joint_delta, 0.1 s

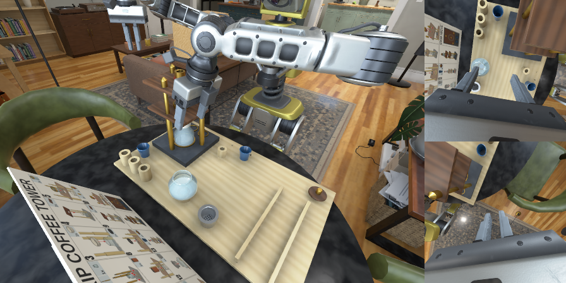R joints 127 69 -101 99 -73 112 -9, 386 -369 1104, 0 0 -100, 66 -75 0, 17. L joints 103 19 -94 82 -73 79 -29, 488 0 1011, 4 -25 -97, -100 2 -5, 70. Torso joints 376. Base. Camera 792 312 1296, -61 -47 -64, -64 77 4

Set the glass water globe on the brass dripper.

L457526454504434409680500 B500500500
